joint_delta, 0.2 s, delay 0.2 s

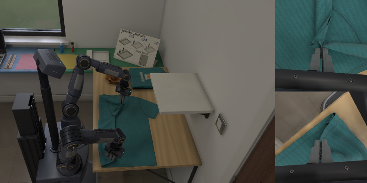R joints 0 9 13 120 -20 63 -30, 324 -184 846, -12 4 -99, -82 56 12, 3. L joints 10 18 1 93 -15 72 50, 435 305 872, -8 -12 -99, -80 60 -1, 4. Torso joints 369. Base. Camera 223 -1093 2172, 17 74 -64, 98 -15 9

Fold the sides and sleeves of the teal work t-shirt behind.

R529566505425514582323502 L450571466420467577672496 B500500500
